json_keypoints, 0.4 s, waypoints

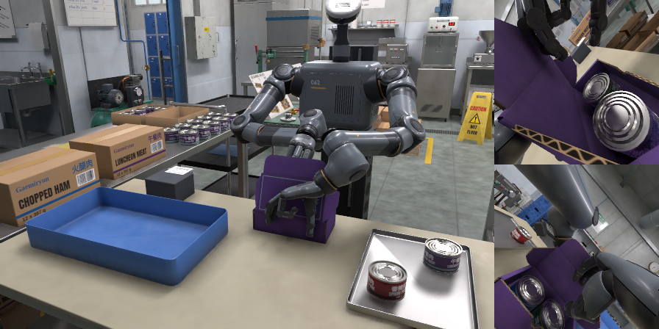R 622 82 992, 57 -6 -82, 80 27 53, 39, tips 16 19 123, 26 74 124, 6 77 124, -13 40 66. L 732 115 899, 24 -13 -96, -14 98 -17, 90, tips 16 6 123, 28 -99 124, 6 -100 125, -13 -40 67. Base. Camera 1543 490 1371, -80 -50 -32, -52 85 -2
{"right": {"points": [554.3, 89.0, 1090.6, 598.4, 73.8, 976.1, 646.0, 90.1, 1007.7], "thumb": [16.4, 19.3, 123.4], "index": [26.0, 73.7, 124.4], "middle": [5.6, 76.6, 124.4], "ring": [-13.1, 40.2, 66.4]}, "left": {"points": [703.6, 130.4, 1014.9, 724.2, 168.1, 890.2, 739.6, 61.2, 908.5], "thumb": [16.5, 6.4, 123.4], "index": [28.4, -99.3, 124.0], "middle": [5.6, -100.1, 124.5], "ring": [-13.1, -40.2, 66.8]}, "base": [0.0, 0.0, 0.000]}

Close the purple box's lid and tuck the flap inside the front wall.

{"right": {"points": [580.0, 88.6, 1079.0, 611.5, 74.7, 960.3, 662.2, 90.5, 986.7], "thumb": [16.5, 19.4, 123.9], "index": [25.9, 73.5, 124.4], "middle": [5.6, 75.6, 124.4], "ring": [-13.3, 40.2, 65.7]}, "left": {"points": [701.8, 129.4, 1013.1, 723.6, 167.2, 888.7, 739.0, 60.2, 907.1], "thumb": [16.6, 6.4, 123.5], "index": [28.5, -99.0, 124.3], "middle": [5.6, -100.0, 124.5], "ring": [-13.1, -40.2, 66.9]}, "base": [0.1, 0.0, 0.000]}
